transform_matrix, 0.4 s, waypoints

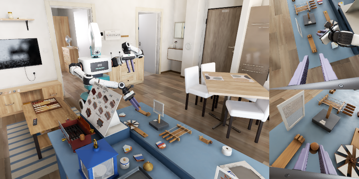R 691 85 91, 61 29 -74, 43 -90 0, 27. L 471 174 381, 45 -7 -89, -15 -99 0, 34. Base. Camera 1775 -787 780, -75 57 -34, 61 79 -1
right matrix: 0.667 0.430 0.609 0.691 0.319 -0.903 0.289 0.085 0.674 0.001 -0.739 0.091; gripper: 0.027
left matrix: 0.879 -0.148 0.453 0.471 -0.131 -0.989 -0.069 0.174 0.458 0.001 -0.889 0.381; gripper: 0.034
base: 0.000 0.000 0.000

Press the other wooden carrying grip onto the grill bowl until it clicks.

right matrix: 0.687 0.414 0.598 0.604 0.310 -0.910 0.273 0.106 0.657 -0.002 -0.754 0.120; gripper: 0.000
